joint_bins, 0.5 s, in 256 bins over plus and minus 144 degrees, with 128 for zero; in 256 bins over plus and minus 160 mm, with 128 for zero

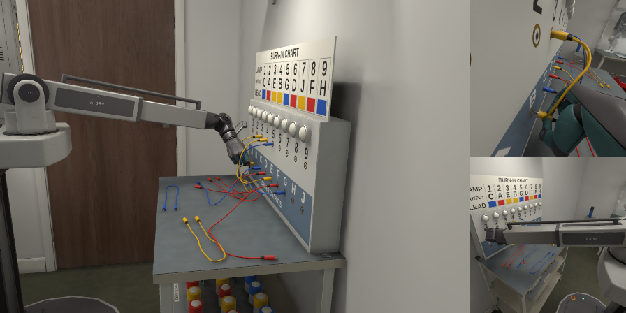R joints -18 79 261 -46 -78 136, 832 104 88, 47 -7 -88, -14 -99 0, 0, tips 16 37 105, 19 57 103, 7 32 69, -7 29 63, -17 31 56. Torso joints 700. Base. Camera 398 -1246 469, 26 94 -23, 97 -26 2

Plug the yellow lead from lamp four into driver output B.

128 128 132 128 128 127 0 128 128 128 128 128 128 128 128 128 128 128 128 128 128 128 128 128 128 128
